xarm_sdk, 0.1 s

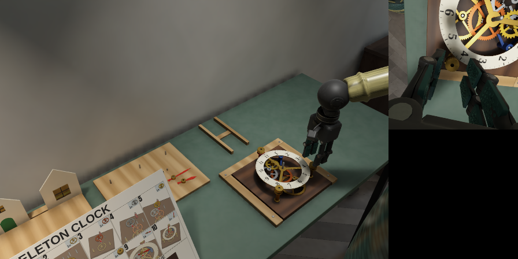R 551 -379 119, 1 3 -100, 99 -11 0, 36. Base. Camera 79 381 918, 65 -41 -64, -56 -83 -3
arm.set_servo_cartesian([550.9, -378.7, 119.0, 179.7, -1.9, 83.9])
arm.set_gripper_position(270)
base.move(0.0, 0.0, 0.0)

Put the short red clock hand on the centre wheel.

arm.set_servo_cartesian([557.7, -366.7, 144.6, 179.6, -10.0, 81.4])
arm.set_gripper_position(377)
base.move(0.1, 0.0, 0.0)
